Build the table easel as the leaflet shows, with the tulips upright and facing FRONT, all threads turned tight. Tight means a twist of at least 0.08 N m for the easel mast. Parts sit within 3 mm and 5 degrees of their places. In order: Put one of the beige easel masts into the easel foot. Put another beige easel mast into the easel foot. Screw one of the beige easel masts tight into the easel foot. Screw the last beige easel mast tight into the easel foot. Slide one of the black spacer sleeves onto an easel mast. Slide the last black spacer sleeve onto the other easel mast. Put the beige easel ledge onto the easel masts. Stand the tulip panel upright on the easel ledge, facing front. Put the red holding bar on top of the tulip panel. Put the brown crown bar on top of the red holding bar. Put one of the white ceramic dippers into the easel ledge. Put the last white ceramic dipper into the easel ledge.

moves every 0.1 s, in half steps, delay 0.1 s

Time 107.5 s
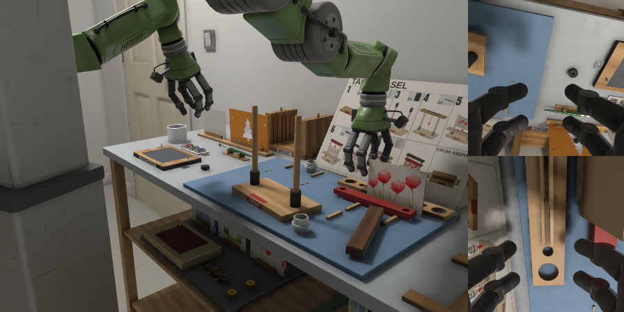C517 R579580480500600500420500440057t518464646i518536647m482536646r482464646e528500424 L471544503523594525427500568036t519526647i518474647m482474646r482526647e406508433

hold
hold
hold
hold
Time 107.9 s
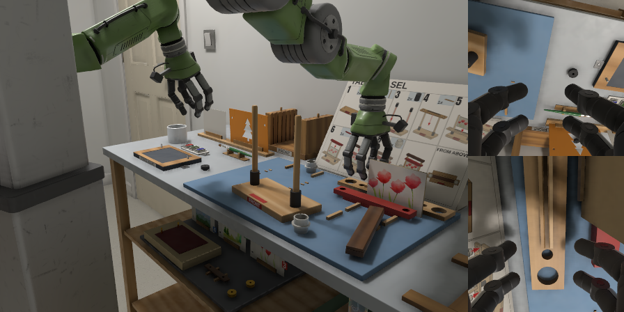C517 R578581480500600500420500440057t518464646i518536647m482536646r482464646e528500424 L471544503523594525427500568036t519526647i518474647m482474646r482526647e406508433

R498516499
R499534498
R497540497
R499536498
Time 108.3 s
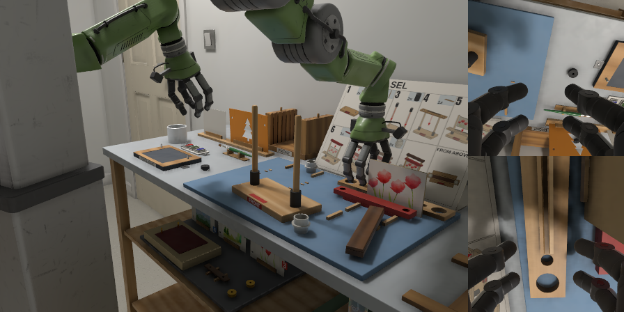C517 R578588480500600500420500440057t518464646i518536647m482536646r482464646e529500425 L471544503523594525427500568036t519526647i518474647m482474646r482526647e406508433

R499526498
R499514498
R498504499
hold
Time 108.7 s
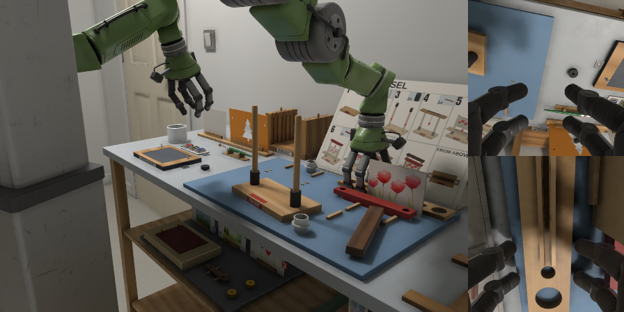C517 R579590480500600500420500440057t518464646i518537647m482536646r482464646e530500426 L471544503523594525427500568036t519526647i518474647m482474646r482526647e406508433

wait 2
Rt500503500i500497500m500498500r500503500
Rt500505500i500495500m500495500r500505500
R496500499500500500500
Rt500505500i500495500m500495500r500501500
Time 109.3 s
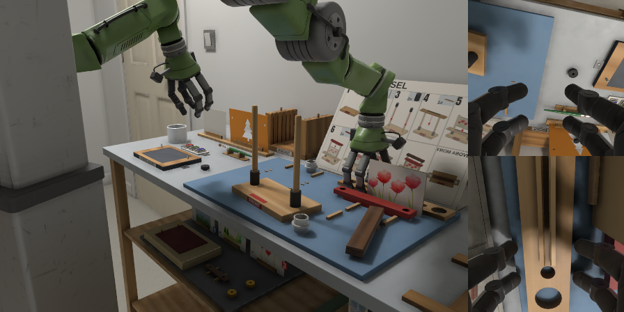C517 R579590480500600500420500440053t518467646i518536647m482534646r482465647e530500426 L471544503523594525427500568036t519526647i518474647m482474646r482526647e406508433

Rt500504500i500495500m500496500r500501500
Ri500495500m500496500r500501500
Rt500499500m500501500
Rt500501500i500499500m500499500
Rt500509498i500488498m500488498r500513498
Ri500487497
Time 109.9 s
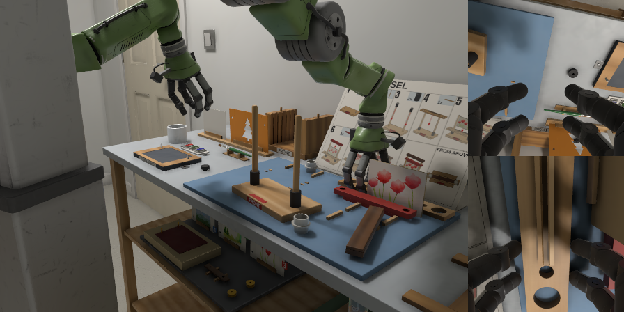C517 R578590480500600500420500440047t518469647i518533647m482532646r482465647e530499426 L471544503523594525427500568036t519526647i518474647m482474646r482526647e406508433

Rt500509498m500487497r500514497
R489500507t500511497i500489497
R482498520t500512497i500487497m500487497r500512498
R476498526i500486496m500486496r500513497
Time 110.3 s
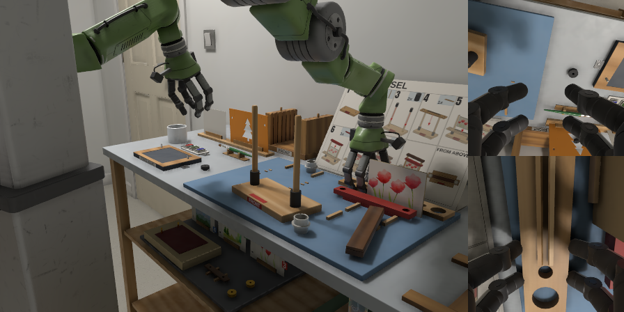C517 R577591482500600500420500440043t519471646i518530646m482529646r482469646e530499428 L471544503523594525427500568036t519526647i518474647m482474646r482526647e406508433

R475498528t500513497i500484496m500484496r500514497
R481500521t500514496i500483495m500483495r500515496
R488500513t500513497i500484496m500484496r500514497
R492500506t500512497i500485496m500485496r500513497
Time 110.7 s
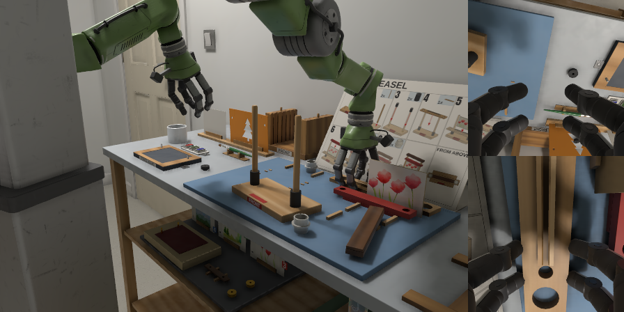C517 R573591487500600500420500440043t519471646i518530646m482529646r482470646e529497431 L471544503523594525427500568036t519526647i518474647m482474646r482526647e406508433

Rr500512497
Rt500511497i500486496m500486496
Ri500486497r500512498
Rt500508498i500490498m500489498r500509499
Rt500503500i500496500m500496500r500503500
Rt500499500i500501500m500501500r500499500
Rt500499500i500501500m500501500r500499500
Rt500498500i500502500m500502500r500498500
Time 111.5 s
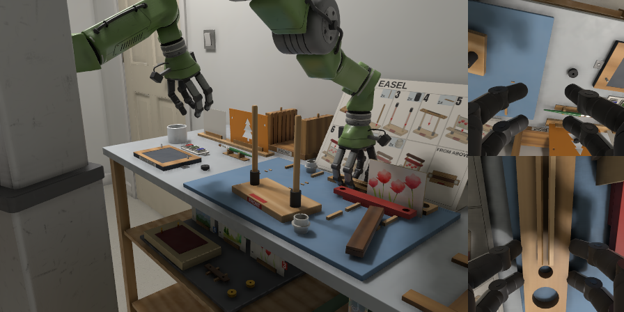C517 R573591487500600500420500440046t519469647i518531646m482530646r482468646e529497432 L471544503523594525427500568036t519526647i518474647m482474646r482526647e406508433

Rt500498500i500503500m500502500r500498500
Rt500495500i500506500m500506500r500495500
Ri500507500m500507500r500493500
Rm500508501r500493501
Ri500506501m500507501r500497501
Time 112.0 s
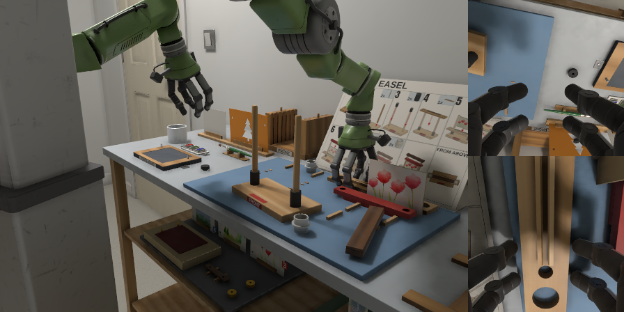C517 R573591487500600500420500440055t519464647i518535646m482534646r482462646e529497432 L471544503523594525427500568036t519526647i518474647m482474646r482526647e406508433

Rm500506501r500501500
Rm500506501
R498500493r500502500
R507496483500504500500
R516494474500506500500m500504500
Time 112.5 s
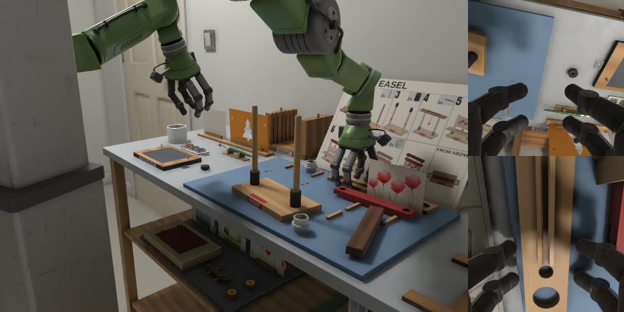C517 R574590486499600500419499441059t519464647i518539647m482539647r482463647e529497431 L471544503523594525427500568036t519526647i518474647m482474646r482526647e406508433

R523496465i500499500m500501500
R525498464i500497500m500497500
R519502472
R511502484
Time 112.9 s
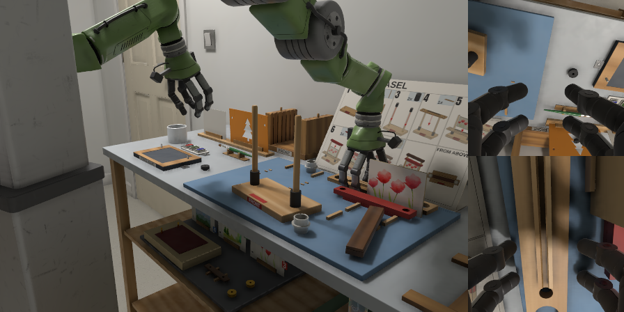C517 R578590480499600500418499442058t519464647i518538647m482539647r482463647e531499426 L471544503523594525427500568036t519526647i518474647m482474646r482526647e406508433

Rm500498500
Rm500498500
R499502498
Ri500499499m500497499
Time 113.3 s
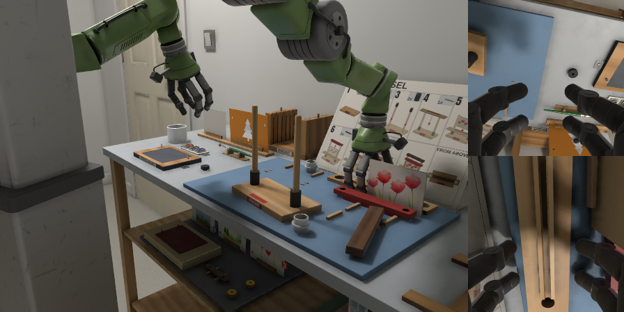C517 R579590479499600500418499442058t519464647i518537647m482538647r482463647e531499426 L471544503523594525427500568036t519526647i518474647m482474646r482526647e406508433

Rt500503500i500497500m500496500r500503500
R499502498501500498500t500505500i500495500m500495500r500505500
Rm500495500r500505500
Rt500505500i500495500r500505500
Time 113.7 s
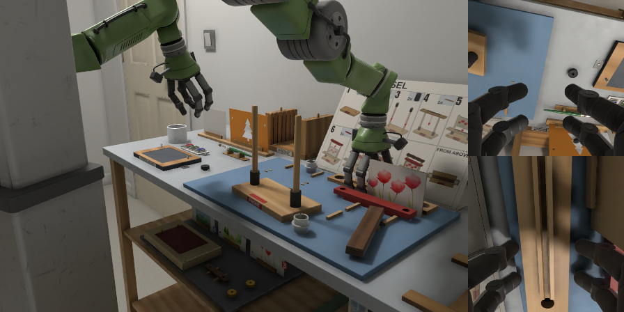C517 R579590479500600500418499442051t519468647i518536647m482536647r482466647e531499426 L471544503523594525427500568036t519526647i518474647m482474646r482526647e406508433

Rt500504500i500495500m500495500r500501500
Ri500495500m500495500
Rt500499500m500495500
Rm500495500
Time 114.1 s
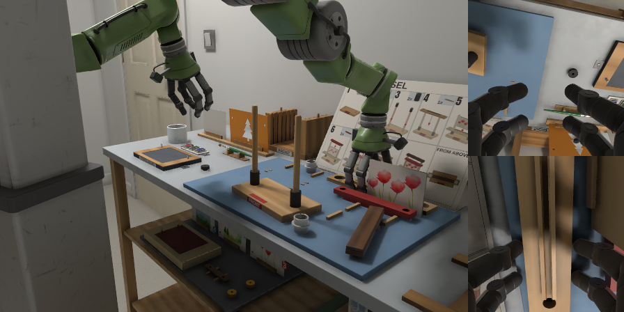C517 R579590479500600500418499442049t519469647i518534647m482533647r482466647e531499426 L471544503523594525427500568036t519526647i518474647m482474646r482526647e406508433

Ri500495500m500495500
Ri500495500m500495500
Ri500494500
Rt500503499i500495499m500495499r500505499
Rt500511497i500484496m500484496r500517496
Rt500518495i500474492m500474492r500527492
R499498498t500520494i500474492m500474492r500529491
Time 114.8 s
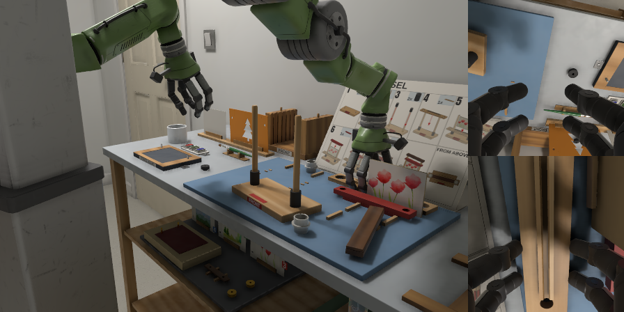C517 R580591479500600500418500443042t519470646i518529646m482528646r482469646e531499426 L471544503523594525427500568036t519526647i518474647m482474646r482526647e406508433

R495482496t499519495i500478494m500479494r500525493
R492460498t499517496i500481495m500482495r500522494
R487438517t500515496i500482495m500483495r500519495
R478428537t500513497i500483496m500484496r500516496
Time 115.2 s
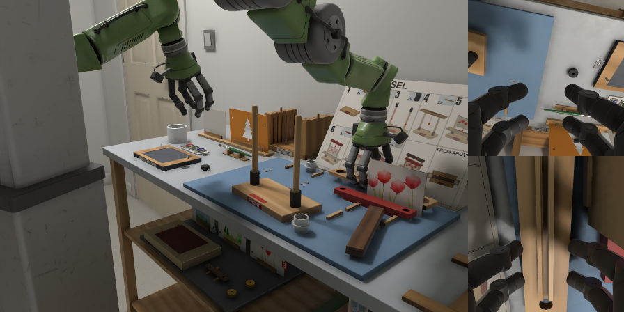C517 R579584480500600500418500442042t519471646i518529646m482529646r482470646e529500425 L471544503523594525427500568036t519526647i518474647m482474646r482526647e406508433

R467430561500502500500t500512497i500485496m500486497r500514497
R457436573t500511497i500486496m500487497r500513497
R446434563498502501500t500510497i500487497m500488497r500512497
R437426544i500488497m500489497r500511497
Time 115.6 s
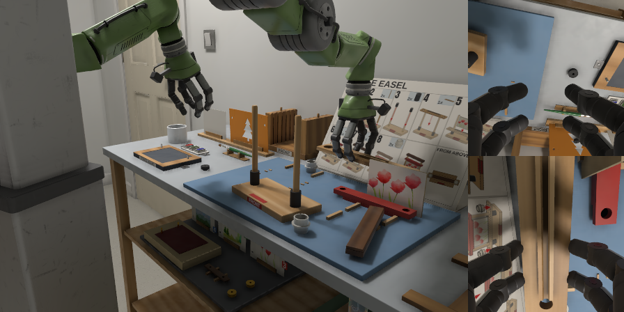C517 R568567495500600499417500444043t519471646i518530646m482529646r482470646e526494432 L471545503523594525427500568036t519526647i518474647m482474646r482526647e406508433

R428422516500502500500
R423420498500504500500m500488497
R422420487t500511497i500486496m500487497
R424420488499502502500
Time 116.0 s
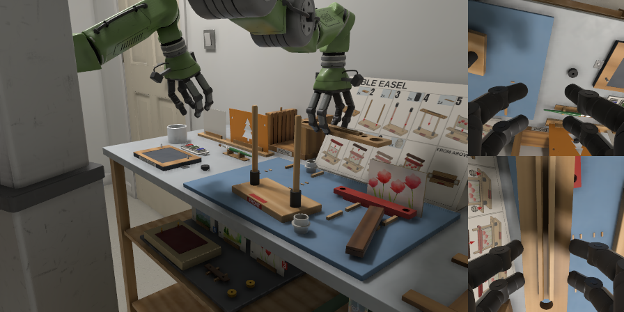C517 R554552496501600500416501445043t519471646i518530646m482529646r482470646e516493428 L471544503523594525427500568036t519526647i518474647m482474646r482526647e406508433

R424422490i500485496r500512497
R424424490499502502500
R424424488
R425422486497502503500
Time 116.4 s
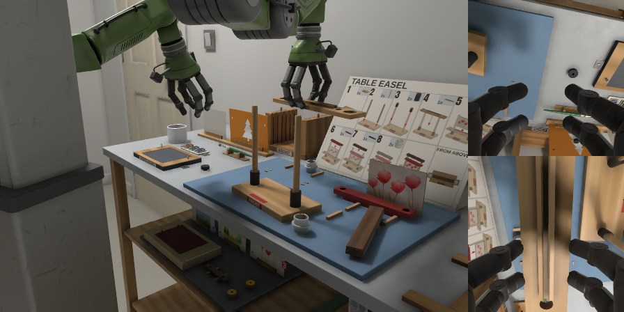C517 R536534494501600501416501446043t519471646i518530646m482529646r482470646e508488424 L471544503523594525427501568036t519526647i518474647m482474646r482526647e406508433

R424422483497504503500
R423428479
R430454456499502502500e469484457
R440486430499502502500e470518439 Le501500502
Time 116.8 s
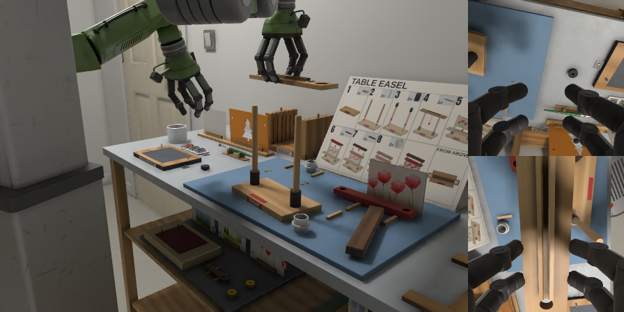C517 R521522487500600501414501448043t519471646i518530646m482529646r482470646e501482417 L471544503523594525427501568036t519526647i518474647m482474646r482526647e406508433

R457520412498502501500
R476542412498502501500
R488552434
R495550461498502501500
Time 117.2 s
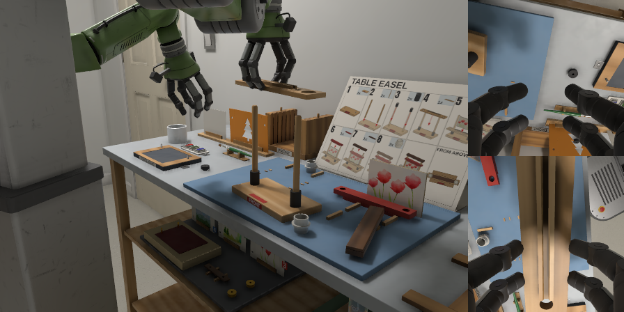C517 R516530471500600501414500449043t519471646i518530646m482529646r482470646e496490402 L471544503523594525427500568036t519526647i518474647m482474646r482526647e406508433

R498536485
R499520496498500501500
hold
hold
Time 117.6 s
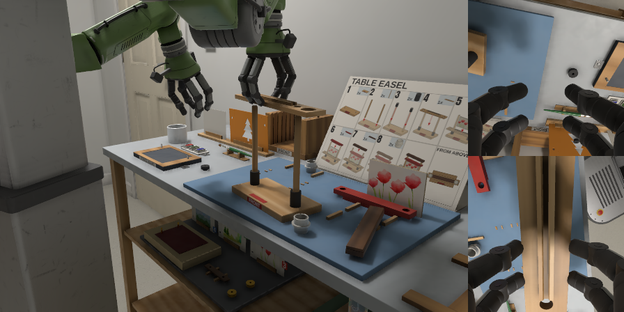C517 R516534471499600499414499450043t519471646i518530646m482529646r482470646e495493400 L471544503523594525427501568036t519526647i518474647m482474646r482526647e407508433

Re501518502
hold
hold
R498510499499498498500
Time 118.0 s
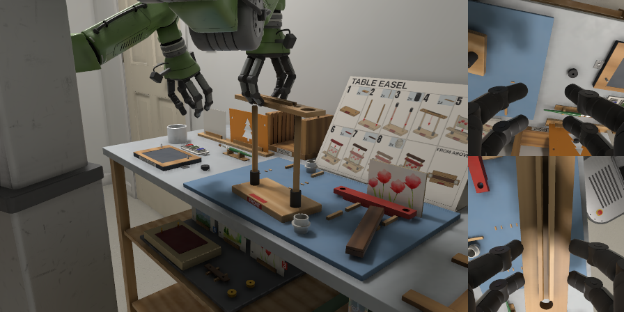C517 R516534470499600499414499450043t519471646i518530646m482529646r482470646e495494400 L471544503523594525427500568036t519526647i518474647m482474646r482526647e406508433

R496524499497494497500
R497536497
R499546498
R499566498
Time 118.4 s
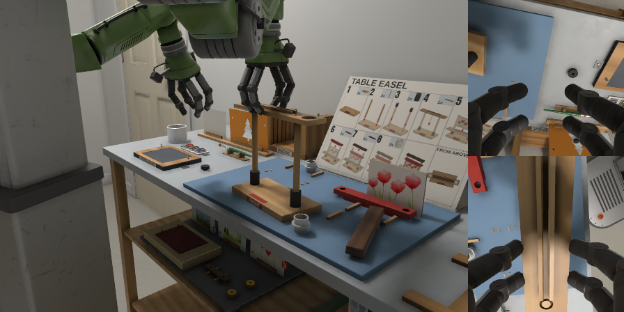C517 R516541470500600498415499447043t519471646i518530646m482529646r482470646e495498400 L471544503523594525427500568036t519526647i518474647m482474646r482526647e406508433

R499586498
R500598500
R500600500
R499592498
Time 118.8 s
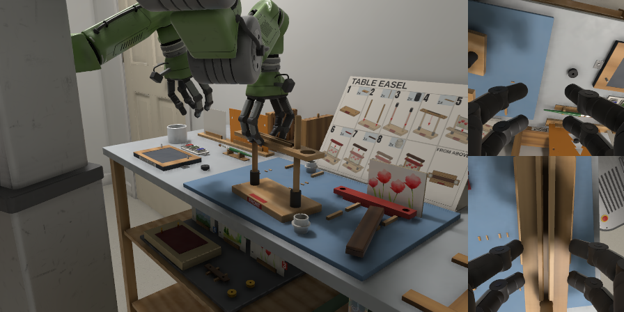C517 R516562470500600497415499447043t519471646i518530646m482529646r482470646e495508398 L471544503523594525427500568036t519526647i518474647m482474646r482526647e406508433

R499582498
R499560498
R499538498
R498522499
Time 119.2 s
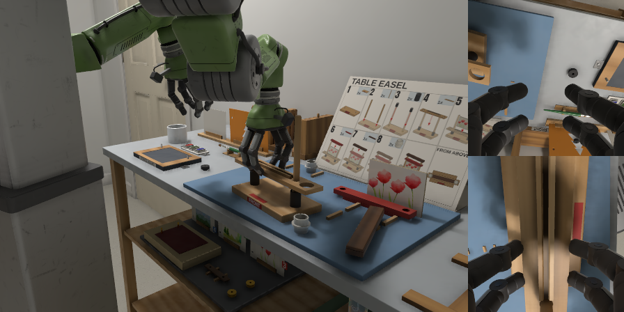C517 R516576470500600498415499447043t519471646i518530646m482529646r482470646e494513397 L471544503523594525427500568036t519526647i518474647m482474646r482526647e406508433

R498512499
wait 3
R501500498t500506498i500492498m500493498r500506499
Rt499500500i500499500m500499500r500501500
Rt500499500i500501500m500501500r500499500
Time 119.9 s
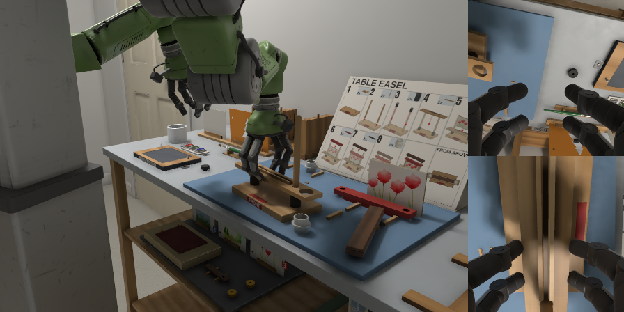C517 R516577470501600498415499447046t519470646i518531646m482530646r482469646e494513397 L471544503523594525427500568036t519526647i518474647m482474646r482526647e406508433

Rt500498500i500502500m500502500r500498500
Rt500498500i500502500m500502500r500498500
Rt500497500i500503500m500503500r500497500
Rt500496500i500504500m500504500r500496500
Rt500496500m500504500
hold
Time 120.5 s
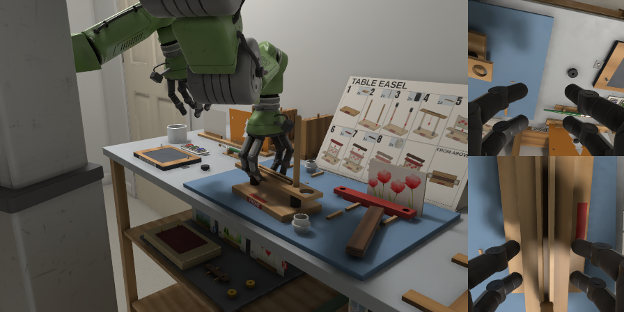C517 R516578470501600498415499447054t519465646i518535646m482535646r482465646e494513397 L471544503523594525427500568036t519526647i518474647m482474646r482526647e406508433

hold
hold
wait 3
R498490499
R498472499
